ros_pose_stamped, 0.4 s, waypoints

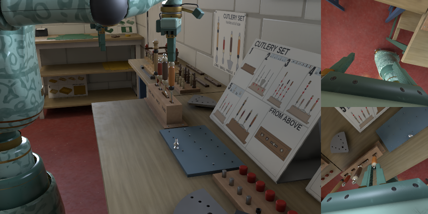R 568 -170 218, 1 0 -100, -41 -91 -1, 11. L 387 318 190, 0 0 -100, 0 -100 0, 110. Base. Camera 295 -1134 402, 22 92 -33, 97 -24 -1
right_pose: {position: {x: 0.5681, y: -0.1703, z: 0.2179}, orientation: {x: -0.978, y: 0.208, z: -0.003, w: 0.002}}
right_gripper: {position: 0.0110}
left_pose: {position: {x: 0.3874, y: 0.3176, z: 0.1900}, orientation: {x: -1.000, y: -0.001, z: 0.002, w: 0.000}}
left_gripper: {position: 0.1100}
base: {forward: 0.0000, left: 0.0000, turn_left: 0.000}

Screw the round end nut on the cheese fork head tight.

right_pose: {position: {x: 0.5677, y: -0.1699, z: 0.2163}, orientation: {x: -0.978, y: 0.208, z: -0.003, w: 0.002}}
right_gripper: {position: 0.0230}
left_pose: {position: {x: 0.3874, y: 0.3175, z: 0.1899}, orientation: {x: -1.000, y: -0.001, z: 0.002, w: 0.000}}
base: {forward: 0.0000, left: 0.0001, turn_left: 0.000}
